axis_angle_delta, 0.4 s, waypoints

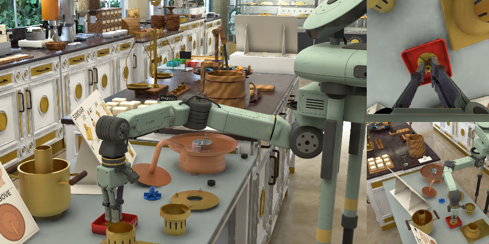R 570 533 42, 0 0 -100, 10 100 0, 11. Base. Camera -338 1616 668, 52 -82 -25, -84 -54 0

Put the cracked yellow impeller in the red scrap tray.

position: 0.0 0.0 0.0; rotation: 0.05 -0.06 1.00 0.5; gripper: 3.0
base: 0.0 0.0 0.0
